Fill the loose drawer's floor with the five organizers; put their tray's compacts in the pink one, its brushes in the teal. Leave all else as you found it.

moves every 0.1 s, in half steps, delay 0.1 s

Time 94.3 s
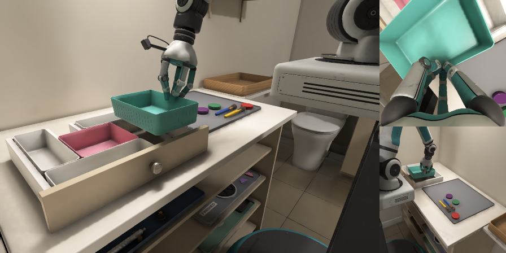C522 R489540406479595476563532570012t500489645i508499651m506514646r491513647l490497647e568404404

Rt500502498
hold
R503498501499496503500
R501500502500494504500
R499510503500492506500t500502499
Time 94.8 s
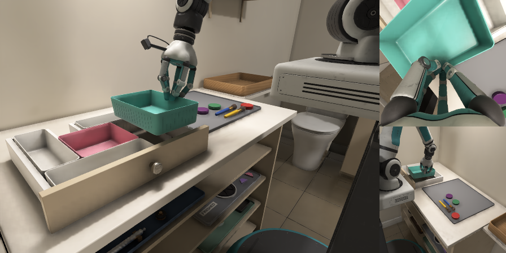C522 R489540406479595475562533571012t500489645i508499651m506514646r491513647l490497647e568404404

R498522501500492506500
R500534500i493505496
R503542501
R503542501500500500500
R502538499502500499500
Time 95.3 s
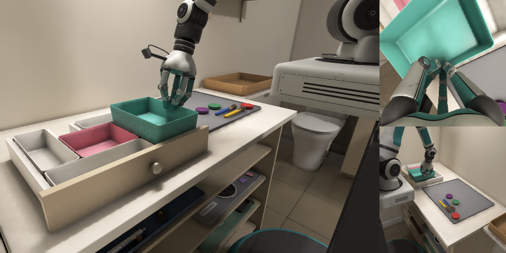C522 R489548406477594475558534574012t500489645i507499651m506514646r491513647l490497647e562407406

R502530499504500498500
R502522499504500498500
R504516498503500497500l505503497
R504512500503500497500
R503506501
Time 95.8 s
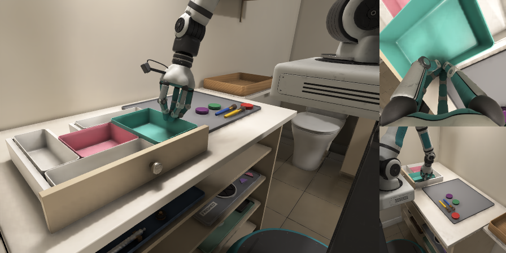C522 R489556406480595477559531575012t500489645i507499651m506514646r491513647l490497647e555411407

hold
Rm499494498r503496498
R502500499500500500500
hold
hold
